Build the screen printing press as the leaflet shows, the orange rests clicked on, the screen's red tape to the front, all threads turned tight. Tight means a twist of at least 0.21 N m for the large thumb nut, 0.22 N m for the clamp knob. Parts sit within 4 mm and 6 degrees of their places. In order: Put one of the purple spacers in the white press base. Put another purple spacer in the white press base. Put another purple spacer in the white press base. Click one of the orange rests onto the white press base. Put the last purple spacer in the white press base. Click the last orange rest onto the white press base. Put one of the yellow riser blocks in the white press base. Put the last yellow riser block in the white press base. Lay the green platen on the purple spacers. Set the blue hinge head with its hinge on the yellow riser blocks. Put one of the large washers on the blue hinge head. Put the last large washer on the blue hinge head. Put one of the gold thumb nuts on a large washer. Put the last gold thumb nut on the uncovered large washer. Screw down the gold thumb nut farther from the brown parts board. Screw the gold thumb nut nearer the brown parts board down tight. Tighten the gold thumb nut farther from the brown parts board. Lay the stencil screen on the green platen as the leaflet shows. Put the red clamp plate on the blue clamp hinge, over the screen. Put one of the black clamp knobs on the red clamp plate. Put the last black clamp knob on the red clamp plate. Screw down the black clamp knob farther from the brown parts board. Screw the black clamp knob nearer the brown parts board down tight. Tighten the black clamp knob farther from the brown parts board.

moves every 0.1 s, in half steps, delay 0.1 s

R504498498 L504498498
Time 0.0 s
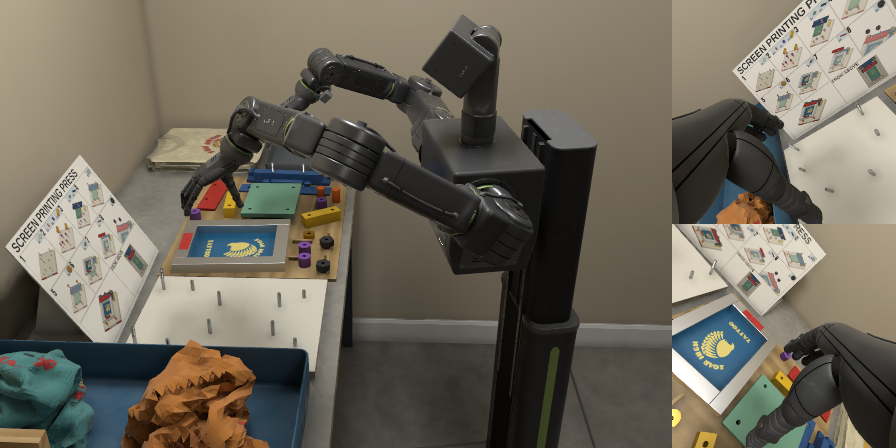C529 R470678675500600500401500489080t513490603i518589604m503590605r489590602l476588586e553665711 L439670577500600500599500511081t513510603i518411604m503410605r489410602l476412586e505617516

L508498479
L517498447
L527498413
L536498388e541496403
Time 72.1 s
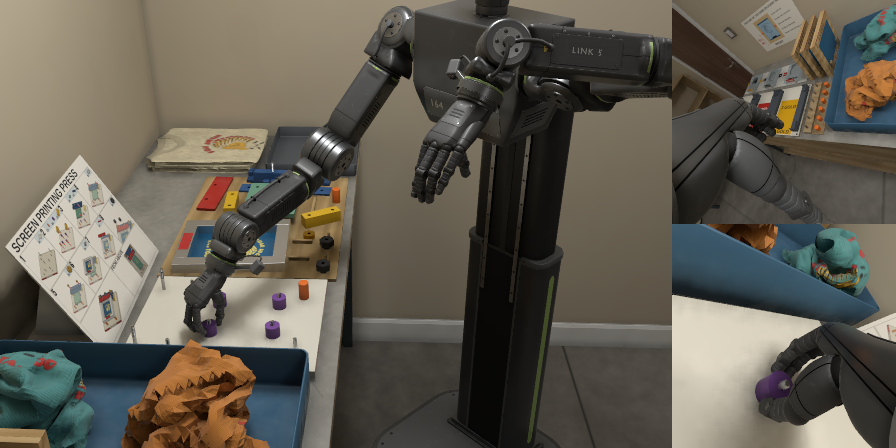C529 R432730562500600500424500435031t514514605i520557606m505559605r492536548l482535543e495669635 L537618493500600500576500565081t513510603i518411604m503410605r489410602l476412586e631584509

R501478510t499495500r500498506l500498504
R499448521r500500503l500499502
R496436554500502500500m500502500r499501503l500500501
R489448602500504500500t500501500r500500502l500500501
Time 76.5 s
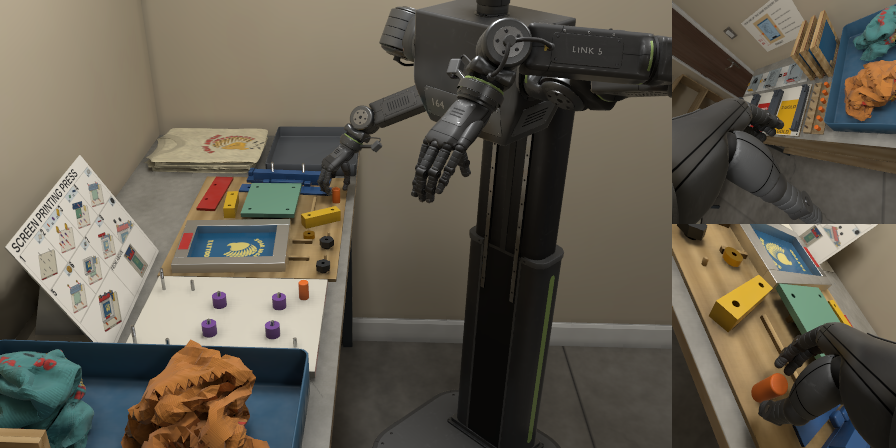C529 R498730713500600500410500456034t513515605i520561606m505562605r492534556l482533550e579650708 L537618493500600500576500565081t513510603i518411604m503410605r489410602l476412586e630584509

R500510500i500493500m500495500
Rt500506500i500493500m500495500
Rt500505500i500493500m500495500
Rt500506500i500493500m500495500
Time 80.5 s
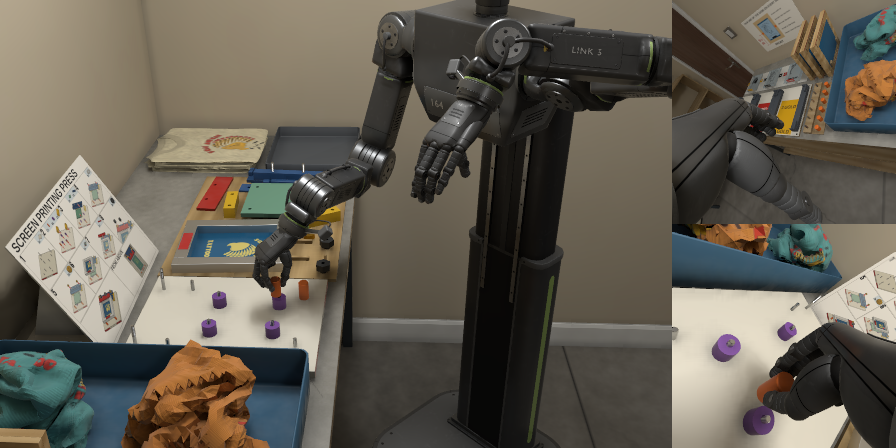C529 R467716575500600501410500457014t513523605i519549606m505551605r491536547l482535543e520684656 L537618493500600500576500565081t513510603i518411604m503410605r489410602l476412586e630584509

R554504373
R544516400e494480420
R530534438e484484454
R515540472
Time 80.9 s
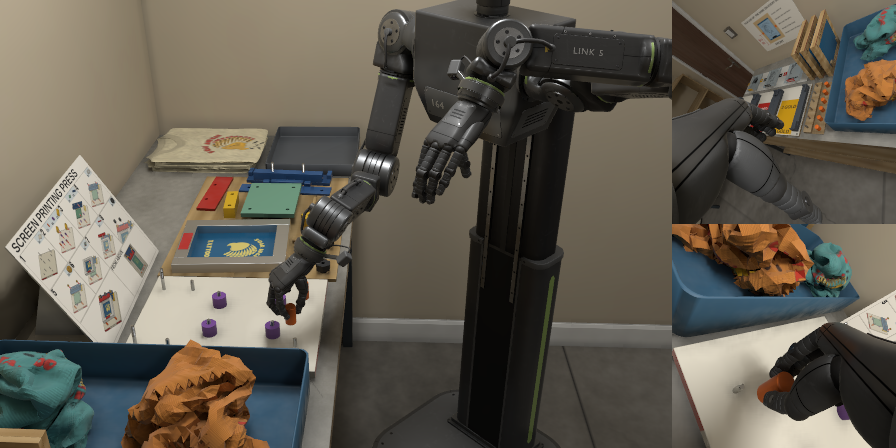C529 R476718552500600501410500457014t513524605i519549606m505552605r491536547l482535543e520681635 L537619493500600500576500565081t513510603i518411604m503410605r489410602l476412586e630584509

hold
Rt501520494
hold
hold
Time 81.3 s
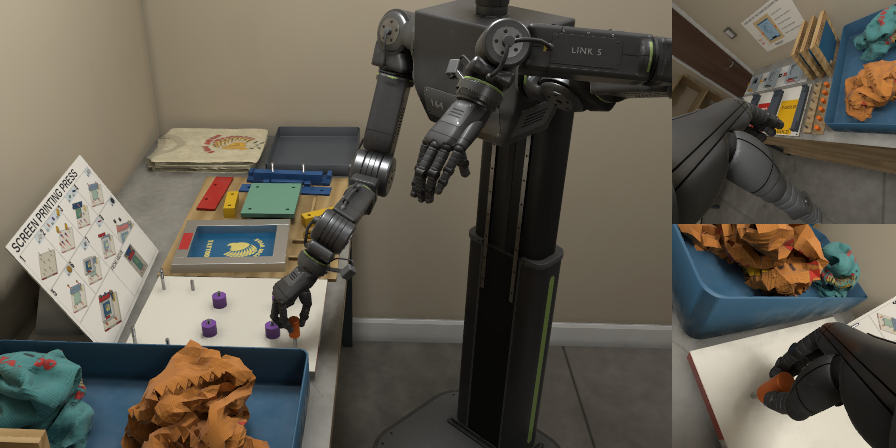C529 R477722551500600500410500456014t512524605i519549606m505552605r491536547l482535543e519680634 L537618493500600500576500565081t513510603i518411604m503410605r489410602l476412586e630584509

hold
R499500502
hold
R499500502
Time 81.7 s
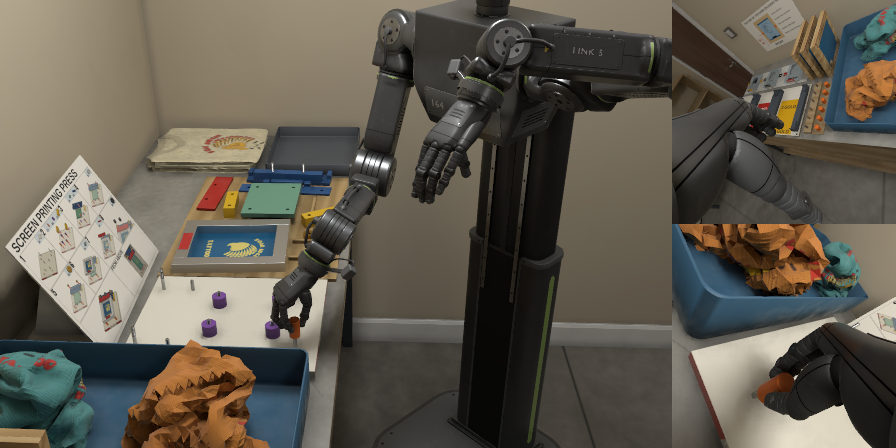C529 R477722551500600500410500456014t512523605i519548606m505552605r491536547l482535543e519680634 L537618493500600500576500565081t513510603i518411604m503410605r489410602l476412586e630584509

R499502497
R499504497
R499506497
R502510501
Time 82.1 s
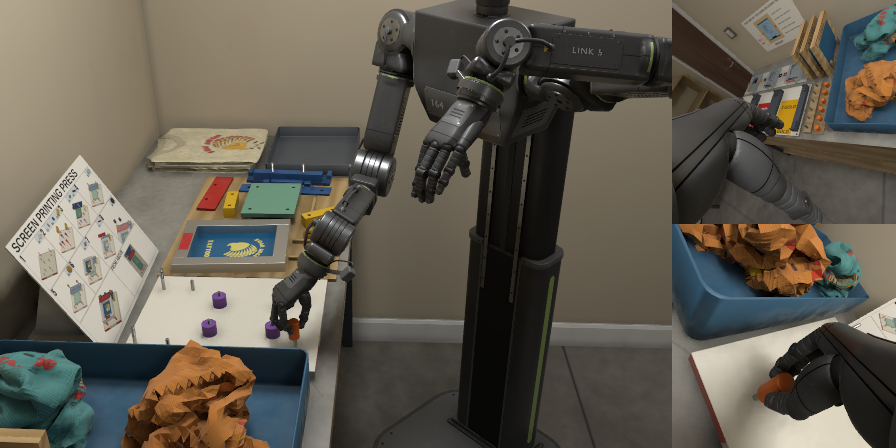C529 R476723550500600500410500456014t512523605i519548606m505552605r491536547l482535543e519680634 L537618493500600500576500565081t513510603i518411604m503410605r489410602l476412586e630584509

R501518503
R501522503
R501524503e491496499
R501518503e487496501
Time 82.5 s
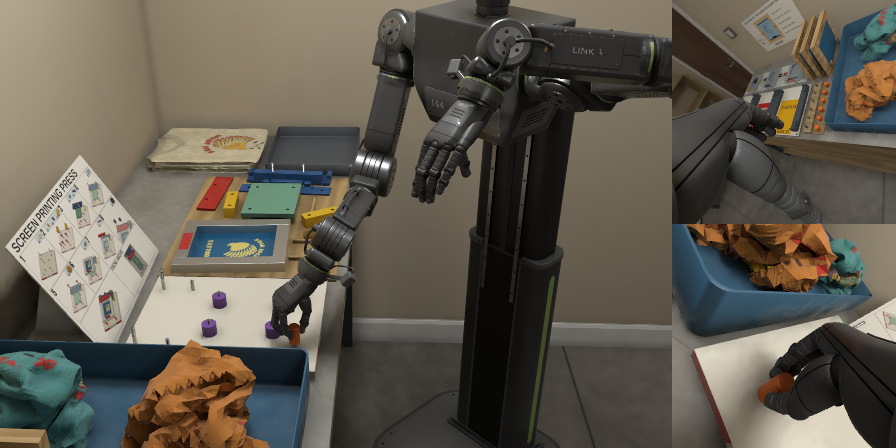C529 R477727550500600500410500456014t512523605i519548606m505552605r491536547l482535543e519680633 L537618493500600500576500565081t513510603i518411604m503410605r489410602l476412586e630584509

hold
hold
hold
R499500502t504525491i498487495m500491496
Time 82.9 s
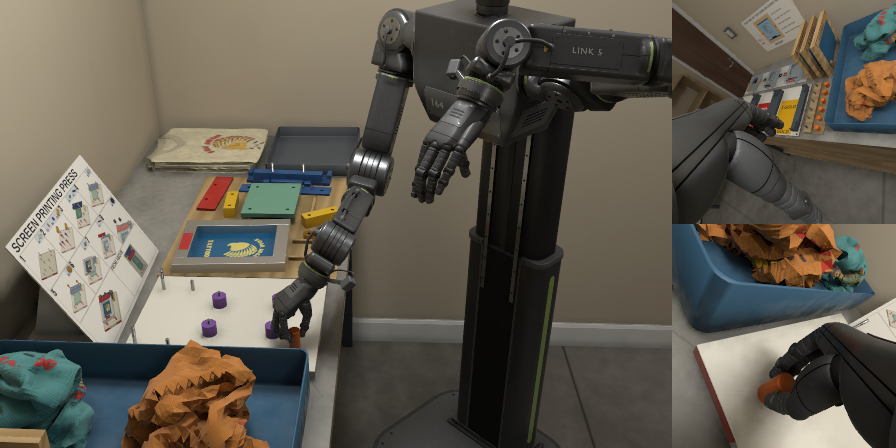C529 R477728550500600500410500456014t512523605i519548606m505552605r491536547l482535543e518680634 L537618493500600500576500565081t513510603i518411604m503410605r489410602l476412586e630584509

R499506502t506536482i497481491m499485492l500500501
R501512503t507542476i496478488m499481490
R501516503i496477488
R498520503
R498524503t507541476l500500499
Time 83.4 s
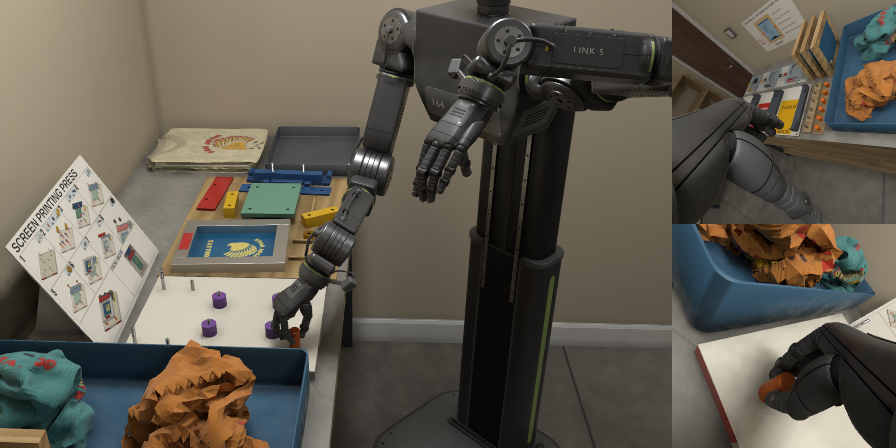C529 R477728550500600500410500456012t512525604i520547605m504551604r491536547l482535543e518679634 L538618493500600500576500565081t513510603i518411604m503410605r489410602l476412586e630584509

R498526503
R498528503
hold
R498528503
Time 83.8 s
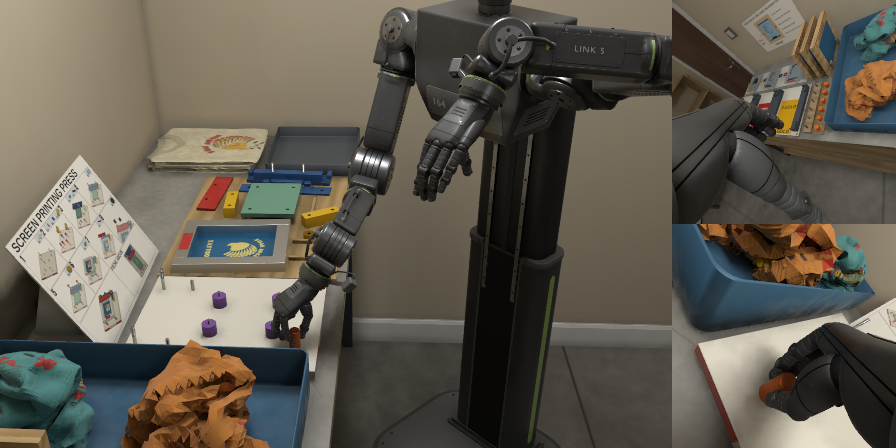C529 R477729550500600499410499456012t511524604i520546605m504551604r491536547l481535542e518679633 L538618494500600500576500565081t513510603i518411604m503410605r489410602l476412586e630584509

R498530503
hold
hold
hold
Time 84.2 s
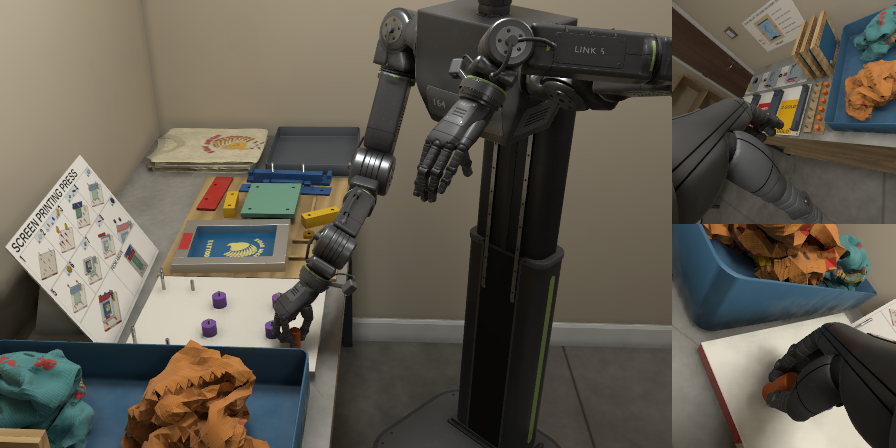C529 R477730549500600499410499456010t510524604i519543604m504551604r491536547l481535542e518679633 L538618493500600500576500565081t513510603i518411604m503410605r489410602l476412586e630584509

hold
R497500501e488496500
Re469492504
Ri497486492m500480490e451486507
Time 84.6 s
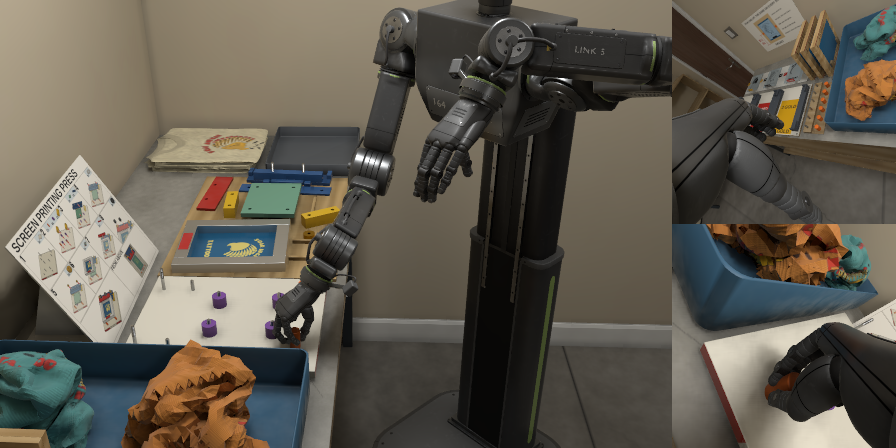C529 R477730549500600500410500456000t516531603i518536601m504551604r491536547l481535542e516679633 L538619493500600500576500565081t513510603i518411604m503410605r489410602l476412586e630584509

Rt501532482i498490494m500480490e442482508
Rt498513495i499494497m500494497e451482509
R504496512t498492503i499495498m500505502
R507496512t498491502i498495497m500507501e480492502
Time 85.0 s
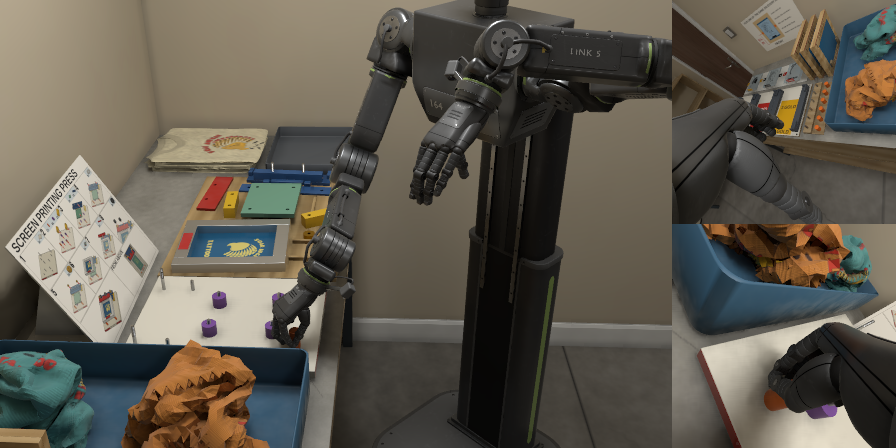C529 R476730548500600500410500456000t518537601i520544605m504548603r491536547l481535542e508676635 L537619493500600500576500565081t513510603i518411604m503410605r489410602l476412586e630584509

R505496510t497491501i498496497m500506501
Rt497492501m500504500
R500498507t496490501i499499498m500504500
R498496506t495485502i501514501m501510500r500498502l500499503
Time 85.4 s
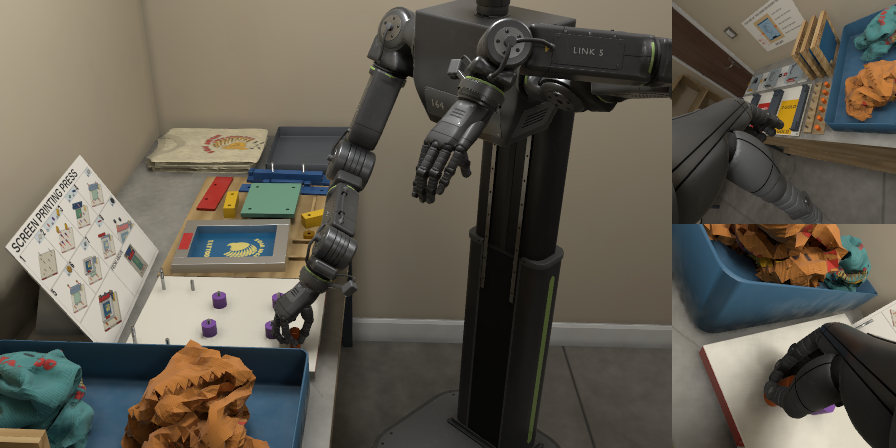C529 R477730549500600500410500456008t518528602i519542603m504555604r491536547l481535542e507676635 L537618493500600500576500565081t513510603i518411604m503410605r489410602l476412586e630584509

R498494506t494479502i501525502m501515501r500499503
R498474511500498500500t495477501i501533501m501518501r500498506l501499505
R496446521502496501500t498487501i500519501l501499502
R489438555505484503500t500496500i500507500m500505500r500500503
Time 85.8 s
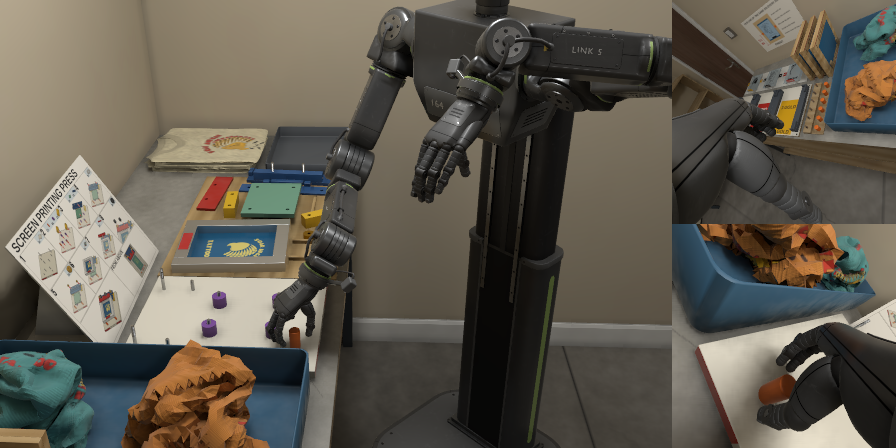C529 R477726550500600500410500456056t512505604i520574605m505573605r492534553l482533547e506676637 L537618493500600500576500565081t513510603i518411604m503410605r489410602l476412586e630584509

R480452599508468505500t501501500i500499501m500499500r500500502l500500501e464504605
R473474635512454508500t501502500r500500502l500500502
R473486654513450509500
R478494661512448510500r500500501
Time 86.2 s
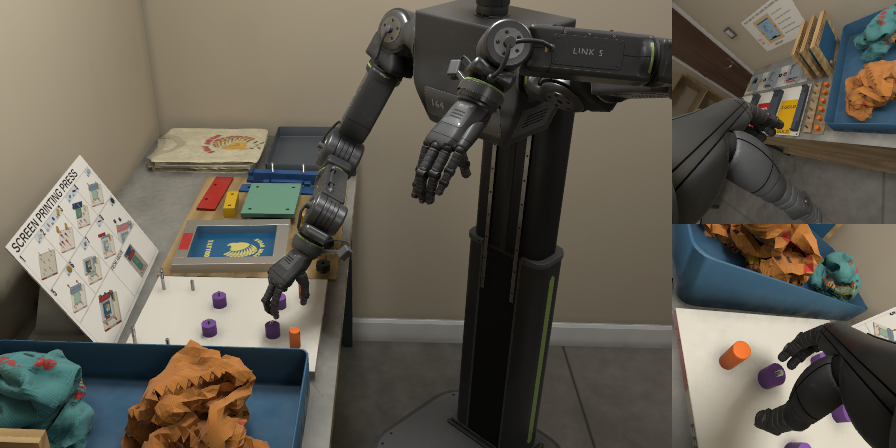C529 R473719570495600505423499437054t513506604i520573606m505573605r492534555l482533549e499676659 L537618493500600500576500565081t513510603i518411604m503410605r489410602l476412586e630584509

R482498662512448510500l501500501
R490498662511448512500
R494498662511448512500e463396659
R501498662510448514500l500500501e467376649
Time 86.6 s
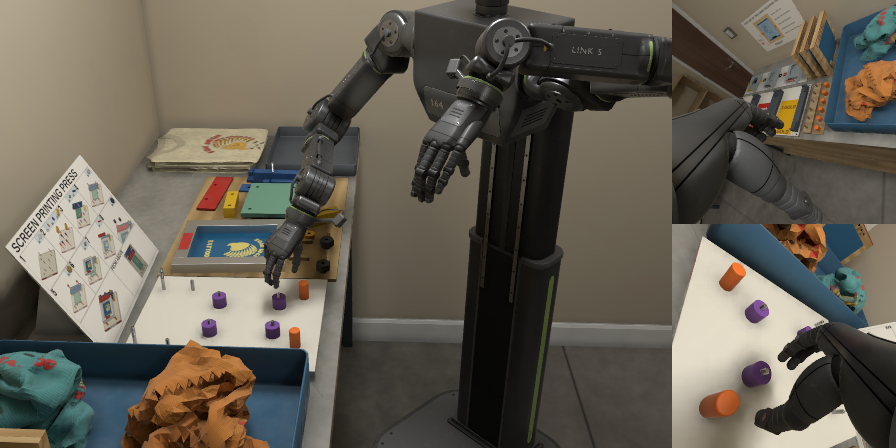C529 R470719597485598509446499416054t513506605i520573606m505572605r492534555l482533549e493664688 L537618493500600500576500565081t513510603i518411604m503410605r489410602l476412586e630584509

R507500664509448513500
R512500664508448514500
R517498663506448513500
R523498654506450513500
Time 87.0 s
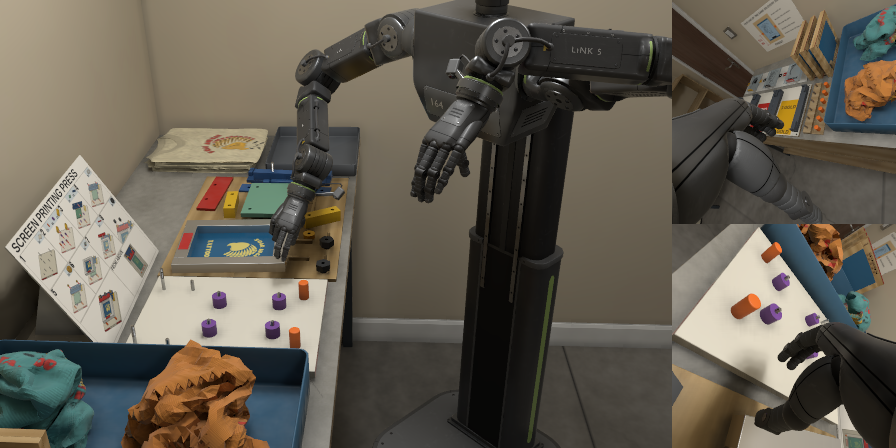C529 R471719625473596507473499404054t513506605i520573606m505572605r492534555l482533550e489639710 L537618494500600500576500565081t513510603i518411604m503410605r489410602l476412586e630584509

R527498640504454512500
R532500629504456512500
R535500624502458511500
R539500622502458511500
